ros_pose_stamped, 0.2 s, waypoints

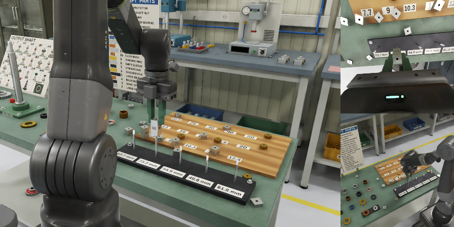R 428 63 131, -1 0 -100, 0 -100 0, 24. Base. Camera -254 -365 468, 81 45 -37, 50 -87 2
pose: {position: {x: 0.4276, y: 0.0626, z: 0.1313}, orientation: {x: -1.000, y: 0.001, z: 0.003, w: 0.000}}
gripper: {position: 0.0237}
base: {forward: 0.0000, left: 0.0000, turn_left: 0.000}

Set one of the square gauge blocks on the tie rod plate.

pose: {position: {x: 0.4269, y: 0.0625, z: 0.1135}, orientation: {x: -1.000, y: 0.001, z: 0.003, w: 0.000}}
gripper: {position: 0.0000}
